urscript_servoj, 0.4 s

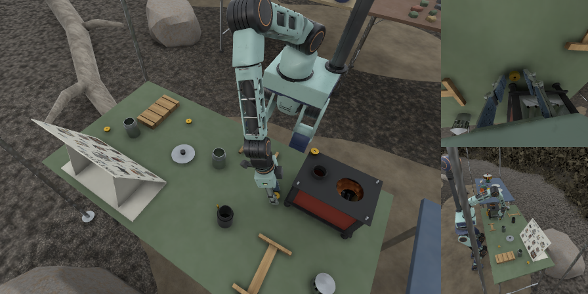R joints 16 57 30 108 -11 26 84, 449 156 29, -12 33 -94, -94 -33 1, 48. Torso joints 356. Base. Camera 905 207 866, -50 -33 -80, -54 84 0
servoj([0.2836, 0.9952, 0.5182, 1.8851, -0.1948, 0.4506, 1.4597])
rq_move(166)
set_torso([0.356])
set_base([0.000, 0.000, 0.0000])

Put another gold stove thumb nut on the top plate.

servoj([0.2808, 0.9945, 0.5174, 1.8853, -0.1944, 0.4482, 1.4612])
rq_move(229)
